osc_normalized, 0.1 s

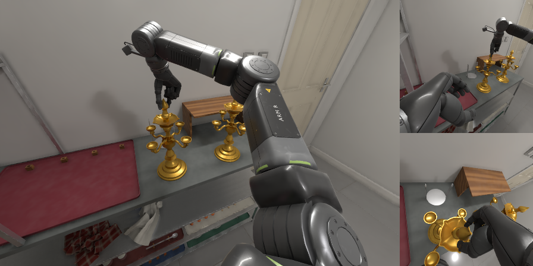R 524 -364 354, -9 25 -96, 32 -91 -26, 20, tips 15 22 125, 15 71 126, 6 43 65, -9 40 58, -22 40 53. L 438 124 365, -30 -63 -71, -78 59 -20, 40, tips 15 -20 124, 21 -74 125, 4 -74 125, -12 -75 122, -27 -77 109. Base. Head -47 33. Camera 63 -65 585, 56 -61 -56, -73 -68 2

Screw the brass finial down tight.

[0.000, 0.000, 0.000, 0.000, 0.000, 0.000, 0.57, 0.000, 0.000, 0.000, 0.000, 0.009, 0.000, 0.000, 0.000, 0.018, -0.003, 0.000, 0.010, 0.001, 0.001, 0.014, 0.000, 0.000, 0.000, 0.000, 0.000, 0.000, 0.17, 0.000, 0.000, 0.000, 0.000, 0.000, 0.000, 0.000, 0.000, 0.000, 0.000, 0.000, 0.000, 0.000, 0.000, 0.000, 0.000, 0.000, 0.000, 0.000, 0.000]
